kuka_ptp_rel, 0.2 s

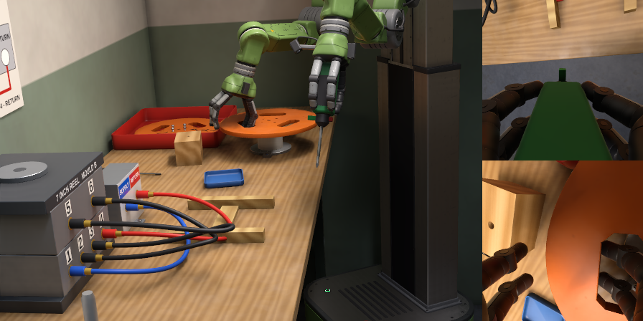R joints -29 -30 60 66 142 93 2, 471 -33 88, 36 0 -93, -93 1 -36, 71, tips 19 -42 146, 18 45 146, -18 44 146, -18 -41 147. L joints 42 -18 67 72 40 -118 49, 443 524 251, 32 28 -91, -56 -72 -42, 35, tips 19 25 146, 18 -26 146, -18 -25 146, -18 24 146. Torso joints 809. Base. Camera 1111 1886 617, -31 -90 -30, -93 35 -7

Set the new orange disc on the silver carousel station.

R: PTP_REL {A1 2.25, A2 5.49, A3 1.03, A4 -6.89, A5 0.33, A6 8.18, A7 -6.34}
R: GRIP(79.8)
R: SET_thumb({thumb_x 0.0, thumb_y 9.9, thumb_z 0.5})
R: SET_index({index_x 0.0, index_y 1.7, index_z -1.1})
R: SET_middle({middle_x 0.0, middle_y 3.1, middle_z -0.9})
R: SET_ring({ring_x 0.0, ring_y 7.0, ring_z -0.6})
L: PTP_REL {A1 0.07, A2 -0.15, A3 0.10, A4 0.14, A5 0.09, A6 -0.07, A7 -0.01}
L: GRIP(20.1)
